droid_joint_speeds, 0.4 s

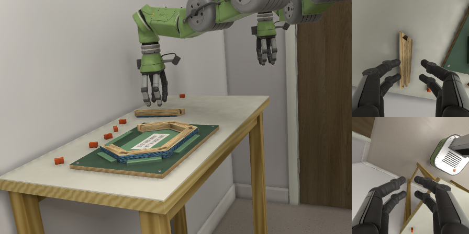R joints 55 -30 88 50 128 138 -45, 301 -511 111, 0 0 -100, -47 88 0, 17, tips 18 -17 147, 18 16 147, -18 16 146, -18 -17 147. L joints -30 27 38 30 39 -118 -8, 558 -76 57, -1 1 -100, -21 98 1, 42, tips 18 29 147, 18 -29 147, -18 -29 146, -18 28 146. Torso joints 781. Base. Camera -62 1024 326, 44 -86 -25, -90 -43 -9

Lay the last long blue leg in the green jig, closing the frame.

[0.00, 0.00, 0.00, 0.00, 0.00, 0.00, 0.00, 0.87, 0.000, 0.000, 0.000, 0.000, 0.000, 0.000, 0.000, 0.000, 0.000, 0.000, 0.000, 0.000, -0.03, 0.16, -0.16, -0.07, -0.06, 0.12, -0.09, 0.67, 0.000, 0.000, 0.000, 0.000, 0.000, 0.000, 0.000, 0.000, 0.000, 0.000, 0.000, 0.000, 0.000, 0.000, 0.000, 0.000]
